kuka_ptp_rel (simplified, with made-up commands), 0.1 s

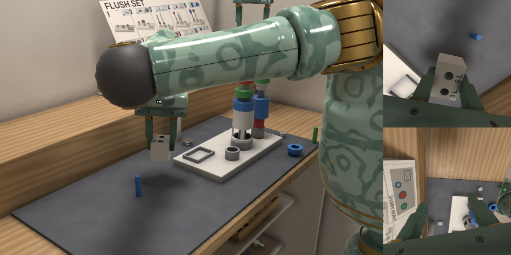R joints 124 20 -115 70 152 -105 138, 560 -147 299, -1 0 -100, -88 -47 1, 68. L joints 78 65 -82 117 112 -107 -137, 410 312 102, 0 4 -100, 68 74 3, 39. Torso joints 352. Base. Camera -264 810 483, 70 -61 -38, -66 -75 1

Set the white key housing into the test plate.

R: PTP_REL {A1 -0.04, A2 0.00, A3 0.00, A4 -0.08, A5 0.00, A6 -0.02, A7 -0.05}
L: PTP_REL {A1 0.14, A2 -2.28, A3 -0.22, A4 0.24, A5 -0.19, A6 -1.00, A7 -1.05}
L: GRIP(1.4)
